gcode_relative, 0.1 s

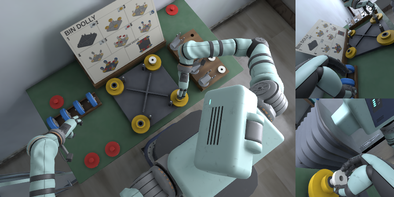R 283 -108 90, -17 19 -97, -68 69 25, 30, tips 12 17 104, 20 60 105, 5 60 105. L 384 363 190, 0 -1 -100, -57 82 0, 36, tips 13 -15 104, 20 -64 105, 6 -63 105. Base. Camera 125 196 1089, 22 -15 -96, -57 -82 0

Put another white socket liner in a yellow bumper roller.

T1 G91 G1 X-1.9 Y1.9 Z-0.1 A-2.2 B-2.3 C0.0 S14.7
T2 G91 G1 X0.0 Y0.0 Z0.0 A0.0 B0.0 C0.0 S36.0
